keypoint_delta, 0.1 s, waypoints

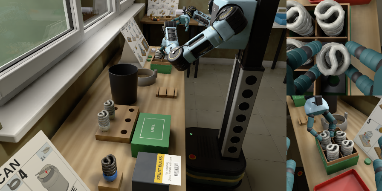R 244 374 1597, -53 30 -79, -83 0 56, 112, tips 19 -66 131, 19 66 131, -19 66 131, -19 -66 131. L 165 498 1409, 5 86 50, 97 7 -21, 29, tips 18 21 131, 19 -24 130, -19 -23 131, -19 21 131. Base. Camera 1373, 0 51 86, 100 0 0

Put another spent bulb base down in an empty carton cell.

R500500500500500500500500500t500500500i500500500m500500500r500500500 L493504508491500497520504491t500488496i501519494m501520493r501482494 B500500500
